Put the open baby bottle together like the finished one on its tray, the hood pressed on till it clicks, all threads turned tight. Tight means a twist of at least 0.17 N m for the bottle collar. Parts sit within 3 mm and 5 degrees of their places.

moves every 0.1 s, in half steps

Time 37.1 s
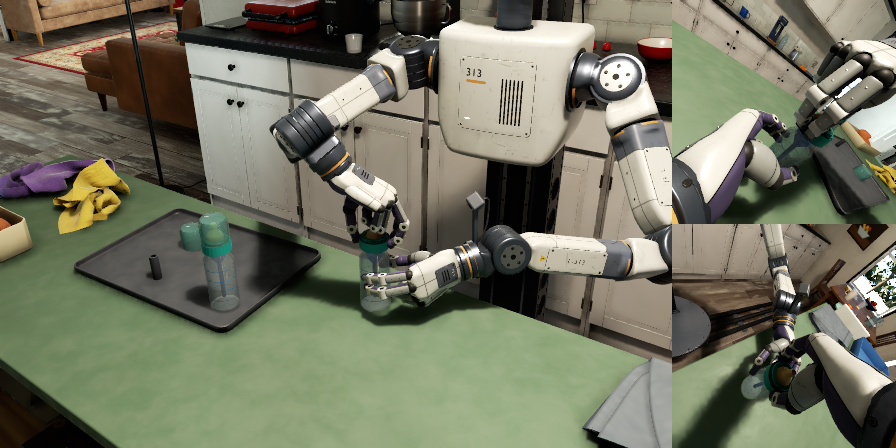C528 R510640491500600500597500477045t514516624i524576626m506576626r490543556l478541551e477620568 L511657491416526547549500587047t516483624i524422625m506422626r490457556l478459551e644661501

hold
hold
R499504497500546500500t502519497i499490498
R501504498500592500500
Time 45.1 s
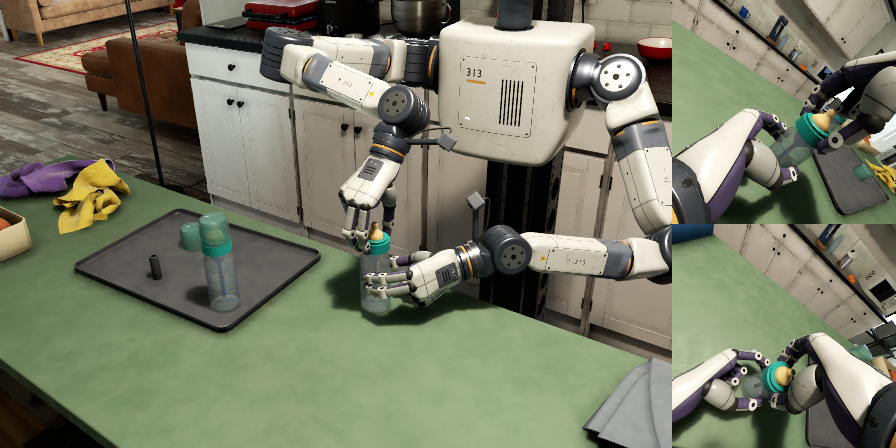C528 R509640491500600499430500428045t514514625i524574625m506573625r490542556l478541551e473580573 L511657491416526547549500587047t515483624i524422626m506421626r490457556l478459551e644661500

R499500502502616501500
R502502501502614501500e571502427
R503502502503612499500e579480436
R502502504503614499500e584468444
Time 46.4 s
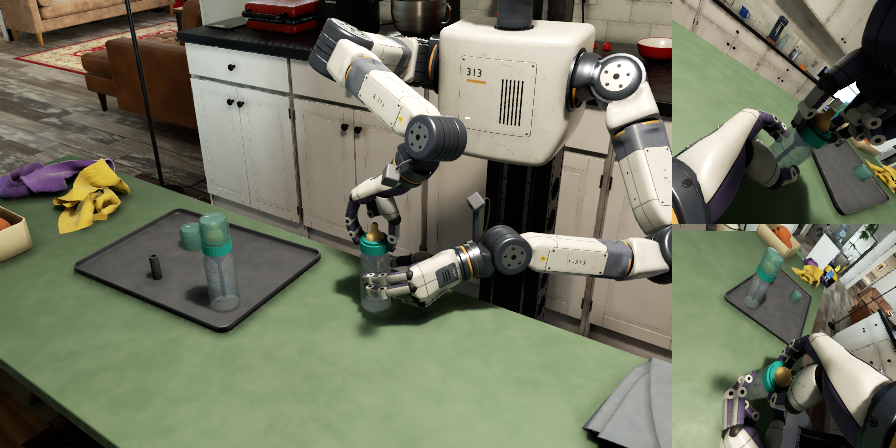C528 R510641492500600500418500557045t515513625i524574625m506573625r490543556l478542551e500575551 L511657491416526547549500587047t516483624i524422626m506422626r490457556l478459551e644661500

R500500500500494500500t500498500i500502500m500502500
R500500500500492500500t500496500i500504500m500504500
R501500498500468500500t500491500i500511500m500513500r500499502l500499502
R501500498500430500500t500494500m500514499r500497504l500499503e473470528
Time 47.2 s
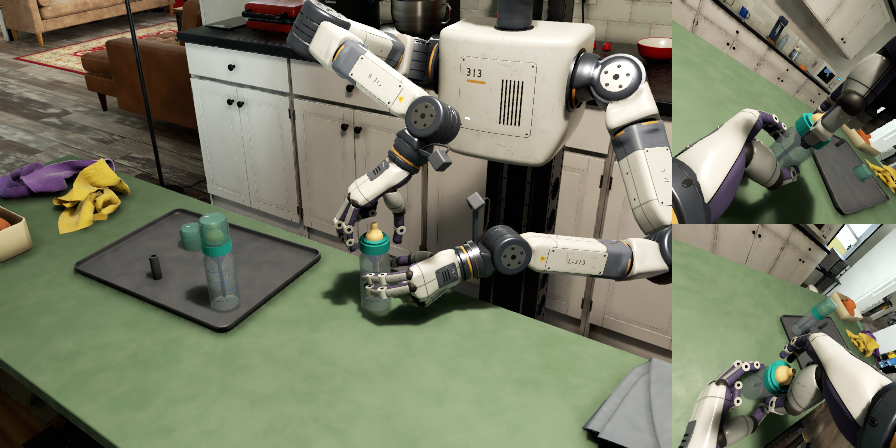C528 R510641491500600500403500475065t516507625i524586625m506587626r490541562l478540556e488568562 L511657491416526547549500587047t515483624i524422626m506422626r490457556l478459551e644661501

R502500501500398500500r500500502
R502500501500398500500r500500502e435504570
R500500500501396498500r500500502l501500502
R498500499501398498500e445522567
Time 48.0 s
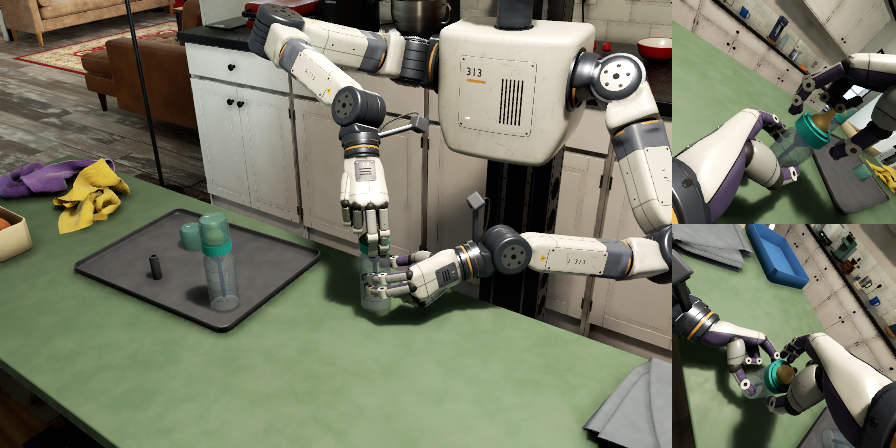C528 R510641492500600500510500400064t516507625i524586625m506586625r490541566l478539560e468573586 L511657491416526547549500587047t515483624i524422626m506422626r490457556l478459551e644661501

R498500496500428500500e478566505
R499500497500426500500e480596495
R498502499500420500500e490612482
R497502501500412500500
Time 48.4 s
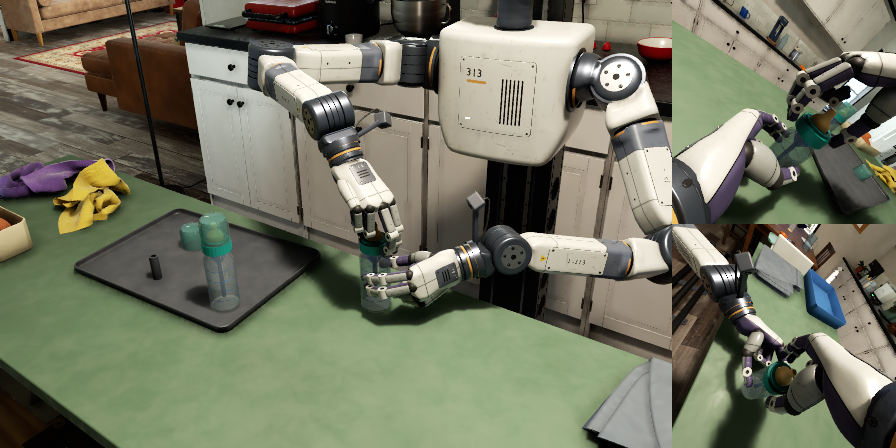C528 R510640491500600500561500421064t516507625i524586625m506586625r490541566l478539560e464592585 L511657491416526547549500587047t515483624i524422626m506422626r490457556l478459551e644661501

R500502500500404500500
R501500498500400500500
R503502499500426500500
R501500498500466500500
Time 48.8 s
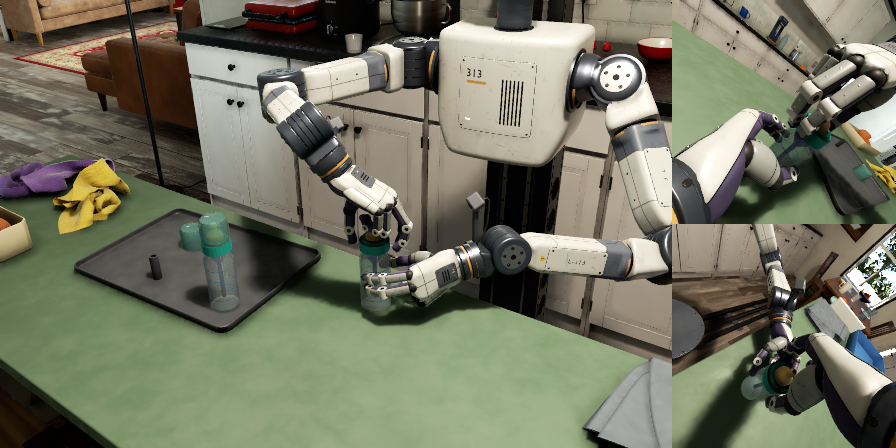C528 R510641491501600500596500474064t516507625i524586625m506586625r490541566l478539560e470600573 L511657491416526547549500587047t516483624i524422626m506422626r490457556l478459551e644662501

R500500500499492502500
hold
Rt499501500i500497500m500498500
R498500499t499504500i500495500m500495500
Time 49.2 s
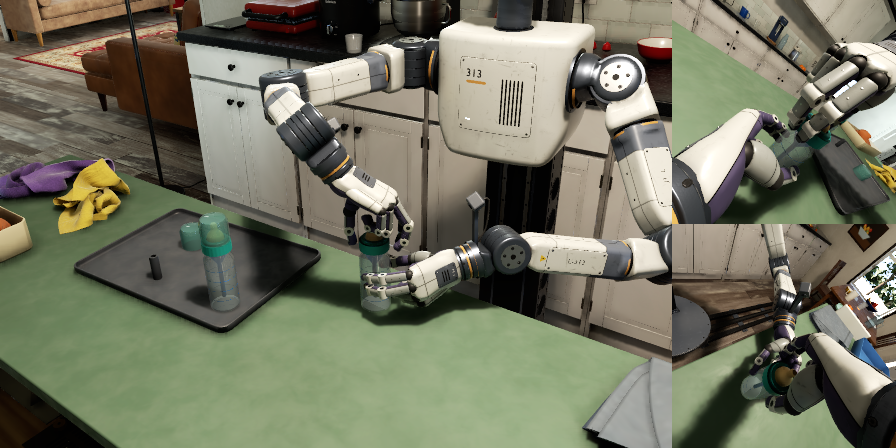C528 R510641491500600500597500477064t515507625i524585625m506586625r490541566l478539560e471600572 L511657491416526547549500587047t516483624i524422626m506422626r490457556l478459551e644662500

Ri500495500
Rt500504500i500495500m500495500
Rt500504500i500495500m500495500
Rt500504500i500495500m500495500
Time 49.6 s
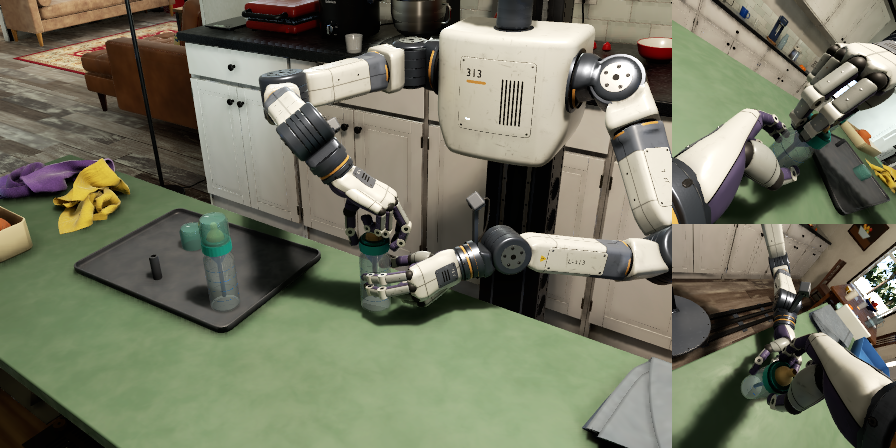C528 R510641491500600500597500477053t515512625i524579625m506580625r490541566l478539560e471600572 L511657491416526547549500587047t515483624i524422626m506422626r490457556l478459551e644662500

Rt500504500i500495500m500495500
Rt500504500i500495500m500495500
Rt500499500i500501500m500495500
Rt501506499i500498499m500498499
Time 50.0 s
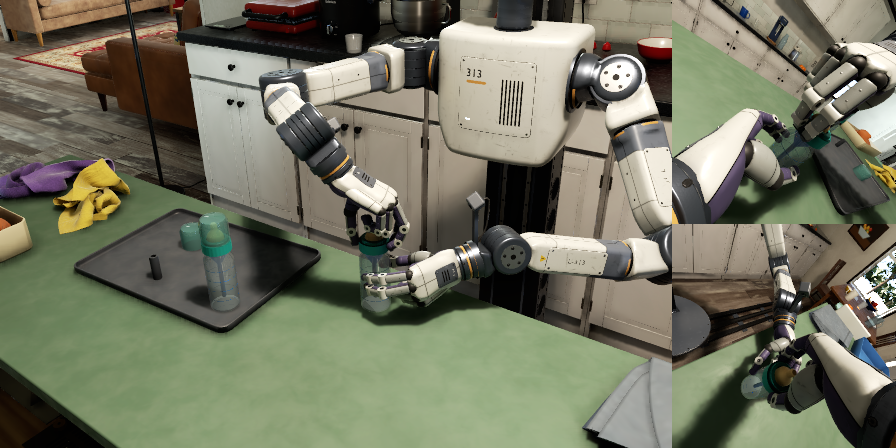C528 R510641491500600500597500477048t515512625i524576625m506575626r490541566l478539560e471600572 L511657491416526547549500587047t516483624i524422626m506422626r490457556l478459551e644662500

Rt501516498i499493499m500494498r500500497l501501498
Rt502526495i499488498m500491497
R500500500500502500500m500489497l501501497
R500500500500534500500t502526495i499486498m500487497r500500497l501500497
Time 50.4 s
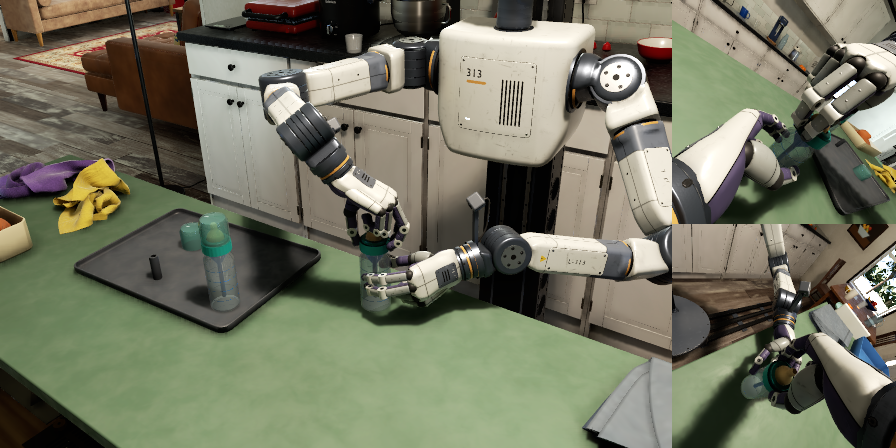C528 R510641491500600500597500474045t515516624i524576625m506575625r490541563l479540557e471600572 L511657491416526547549500587047t515483624i524422626m506422626r490457556l478459551e644662500

R500500500500578500500t502525495
R500500500500596500500r500500497l500500498e463464564
R500500500498594499500r500500497l500500498e474444554
R501500498498588499500
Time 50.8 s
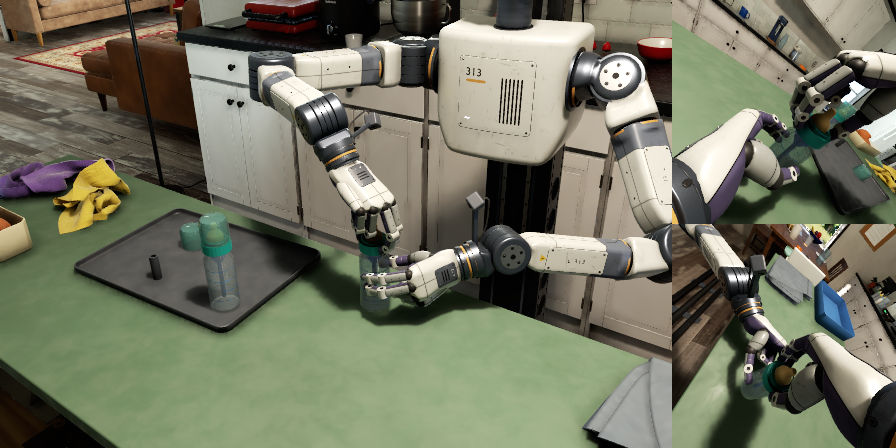C528 R510641491500600500560500420045t514515624i524575625m506574625r490540560l479540554e464593584 L511657491416526547549500587047t516483624i524422626m506422626r490457556l478459551e644661501

R501500498498584499500r500501497l500501498
R501500498500582500500
R500500500500582500500e514444492
R500500500500584500500t504526494r500501498l500501498e523446479
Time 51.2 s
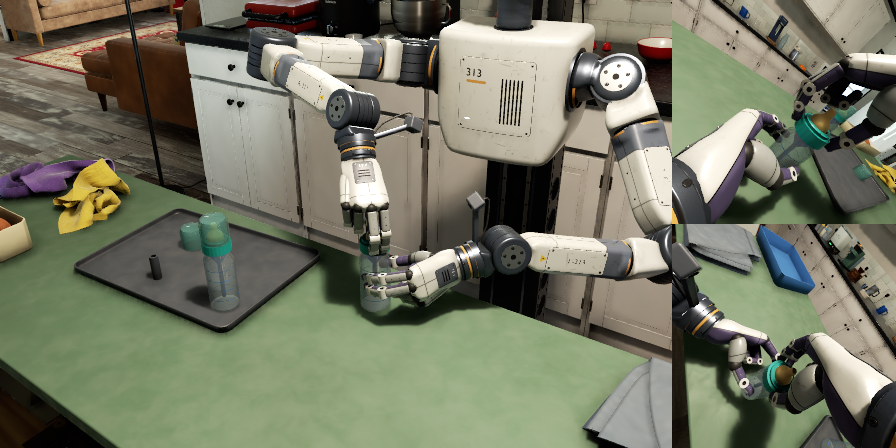C528 R510641491500600500503500400045t514515624i524575626m506574626r490541558l478541553e465583586 L511657491416526547549500587047t515483624i524422626m506422626r490457556l478459551e644661500

R501500498500588500500
R501502498500588500500
R500502500500586500500e539476449
R500500500500578500500
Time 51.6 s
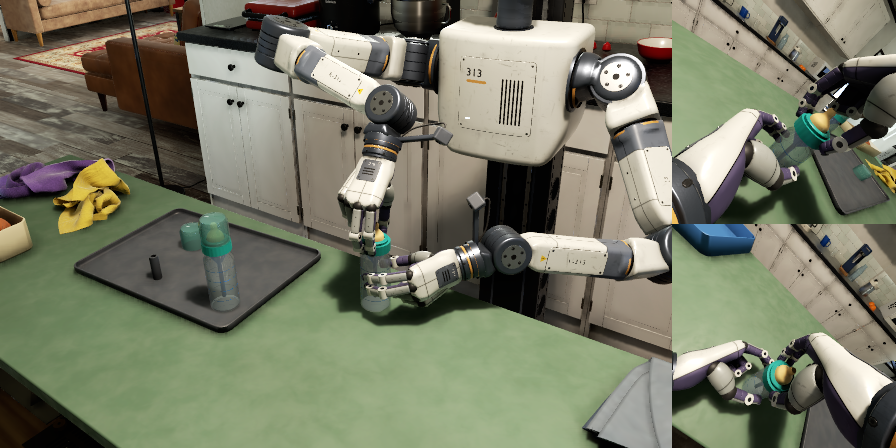C528 R510641491500600499444499417044t514515624i524575626m506574626r490542556l478541551e471576578 L511657491416526547549500587047t515483624i524422626m506422626r490457556l478459551e644661500

R501500498500568500500
R501500498503558499500
R500500500503552499500t506526495m499487496r500501499e533494462
R502500501503550499500
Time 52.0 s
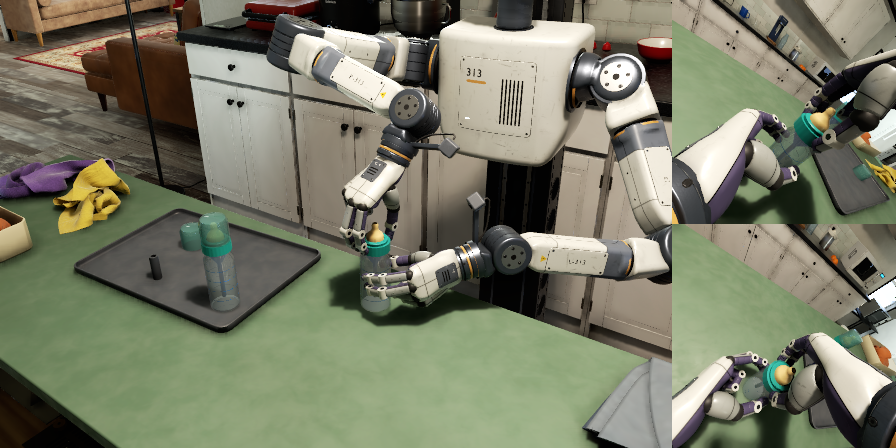C528 R510641491500600499415500447045t514515624i524575626m506574625r490542556l478541551e478574569 L511657491416526547549500587047t516483624i524422626m506422626r490457556l478459551e644661500

R502500501502550501500
R502502501501550498500
R502502501501548498500e531502470
R502502501503548499500
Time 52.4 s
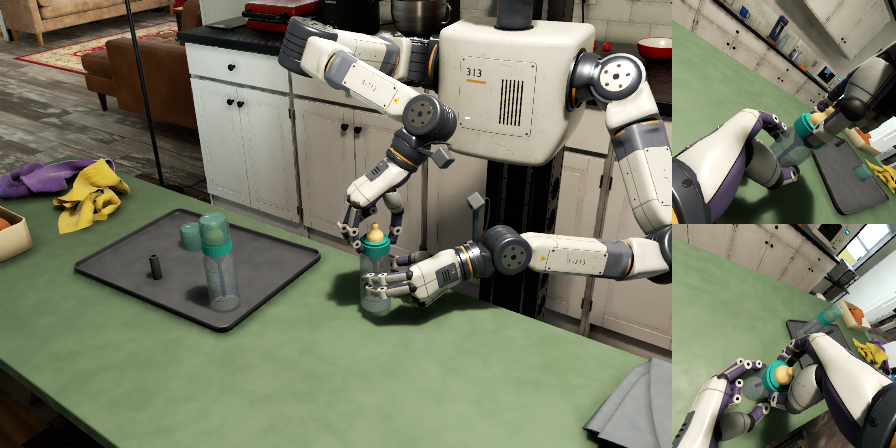C528 R510641491500600499403500475045t515515624i524575626m506574625r490543555l478541551e484575562 L511657491416526547549500587047t516483624i524422626m506422626r490457556l478459551e644661500

R503500499503548499500
R503500499501548498500
R503502499501548498500
R502502501501548498500e529506476
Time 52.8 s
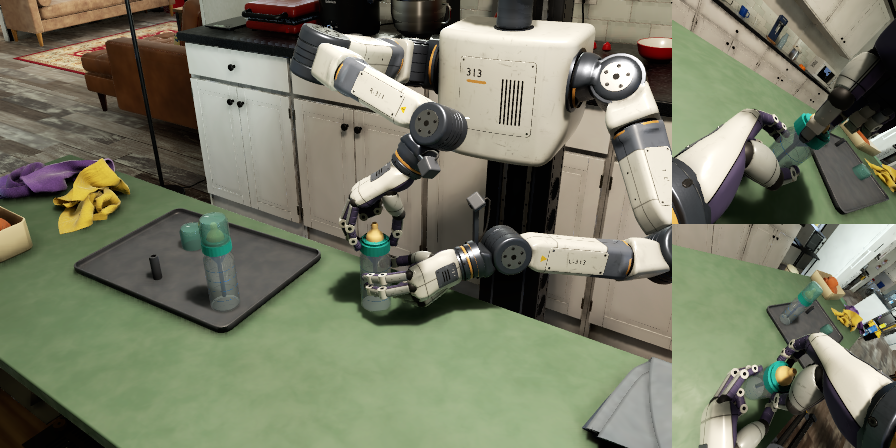C528 R510641491499600499400500509044t510515624i525574626m506575625r490543555l478541551e490577556 L511657491416526548549500587047t515483624i524422626m506421626r490457556l478459551e644661500

R503502502501548498500t510526495e535492477
R503500502501540498500t514526495i497488497
R500500500500488500500t518526495m499485495e490504505 L500500500500500500500
hold
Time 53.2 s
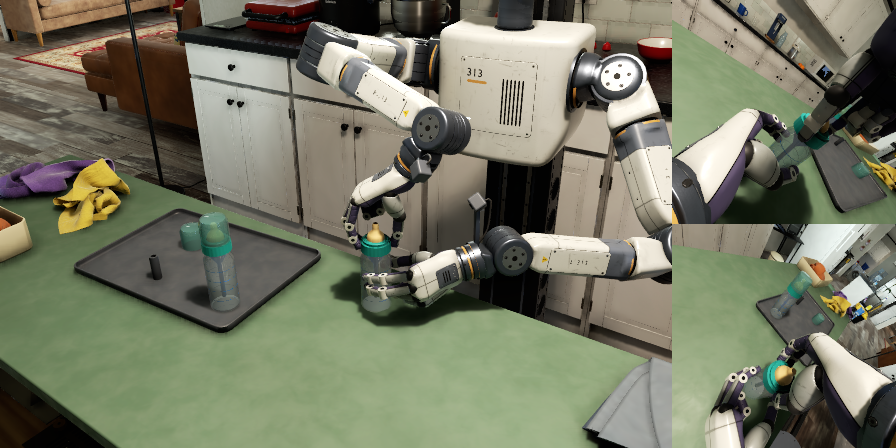C528 R510641491499600499402499520044t511515624i525574625m506574625r490543555l478541551e493576554 L512657491417526549550500586047t515482624i524421626m506421626r490457556l478459551e645660499

hold
Ri497487497m500488496
hold
Rt509517497i498491498m500492498
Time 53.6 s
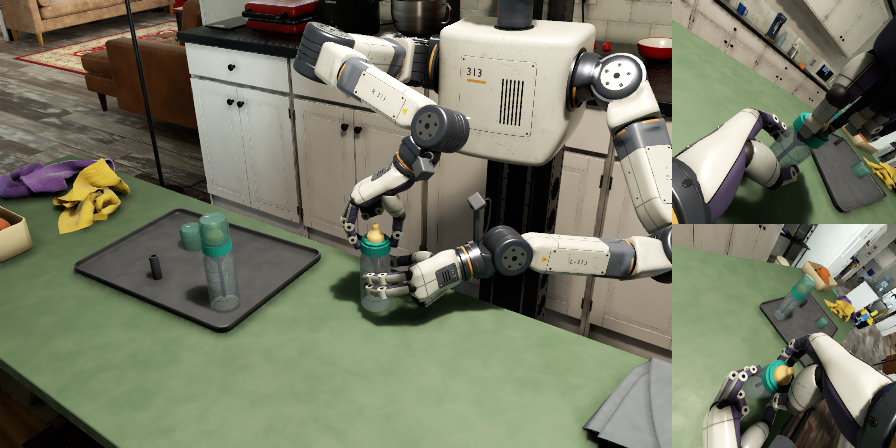C528 R510641491499600499402500520044t512515624i524574625m505573625r490543555l478541551e492576555 L511657491417526549551499586047t515482624i524421626m506421626r490457556l478459551e645659499

R498500499500500500500t502504500i500498500m500498500
R498502499500498500500t500498500i500502500m500502500
R499502497500498500500t500497500i500504500m500504500
R501500498t502495500i500508500m500507500r500500501l500500501
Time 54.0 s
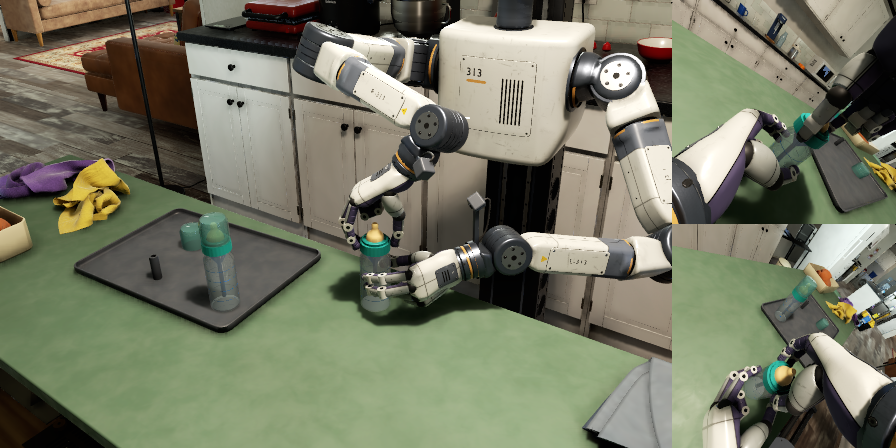C528 R510641491499600499402499518050t511512624i524577625m505577625r490543555l478541551e492576555 L511657491416526549550500587047t515483624i524421626m506421626r490457556l478459551e645660499

R500498500t504492500i500510500m501511500r500499504l500499504
R500488500501504498500t503495500i499507500r500497505l500499503 L500500500
R500468500501506498500t502498500m501505500r500498506l501498505
R496450510500502500500t501501500m500501500l500500503e505456515
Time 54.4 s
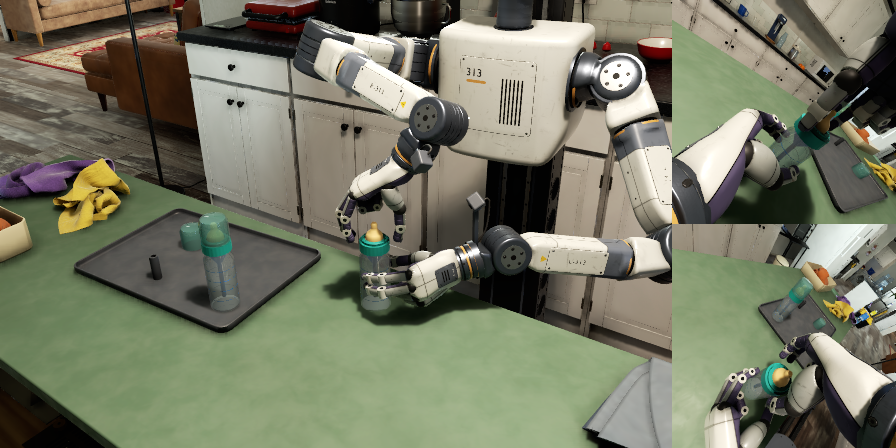C528 R510637491500600499402500520064t514507624i524585625m506586625r490540561l478540555e492575556 L511657491416526548550500587047t515483624i524421626m506421626r490457556l478459551e644660500

R482450541500494500500t501502500l500500503e481440542
R464458569500486500500r500500502l500500502e455440569
R446478587502482501500r500500502e442446586
R436494592502482501500r500500502e437462595
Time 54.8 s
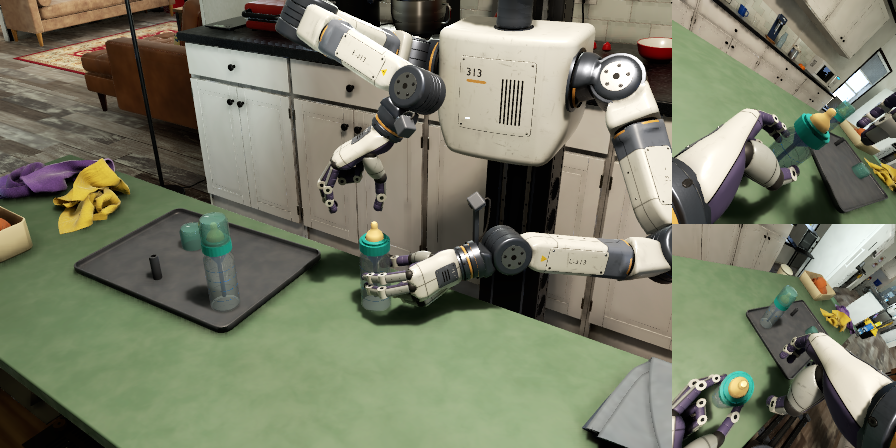C528 R501629506499600499400499510063t515508624i524585625m506586625r490540564l478540558e484563569 L511657491416526548550500587047t515483624i524421626m506421626r490457556l478459551e644660500

R433506590501482498500r500500502l501500501e431486601
R427510587501480498500e432502606
R422514581502482501500e438512608
R417516578502482501500l500499501e443522611
